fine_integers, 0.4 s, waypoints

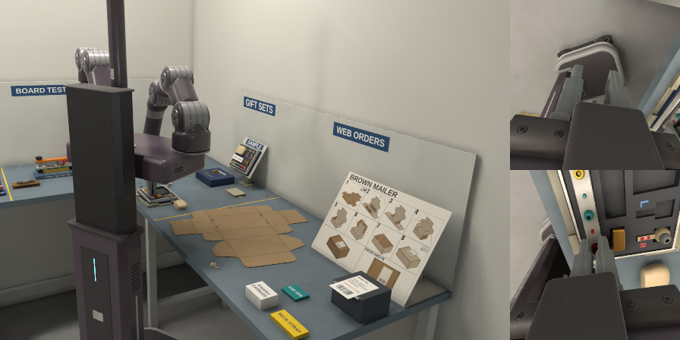R 286 181 52, 0 -1 -100, 87 -50 0, 9. L 181 394 96, -1 0 -100, 87 -50 0, 30. Base. Camera -1155 -1071 742, 85 45 -29, 48 -88 4
28631,18105,5244,27161,15675,-35,887,18076,39419,9590,-27193,-15691,85,2987,0,0,0

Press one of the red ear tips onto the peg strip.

28452,17986,3540,27163,15678,-24,582,18059,39383,9630,-27187,-15685,75,2987,0,-3,1
